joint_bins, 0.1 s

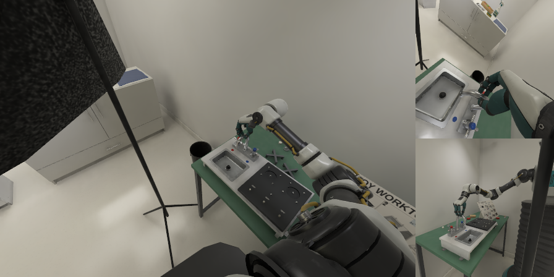R joints 10 55 96 59 -67 -6, 477 -491 1028, 0 -2 -100, 98 18 -1, 10, tips 16 34 124, 27 59 124, 6 60 125, -10 43 56, -22 41 51. Torso joints 463. Base. Head -30 44. Camera 61 -47 1569, 62 -36 -70, -50 -87 0

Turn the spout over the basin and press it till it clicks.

128 128 128 128 128 128 1 128 128 128 128 128 128 128 128 128 128 128 128 128 128 128 128 128 128 128 128 128
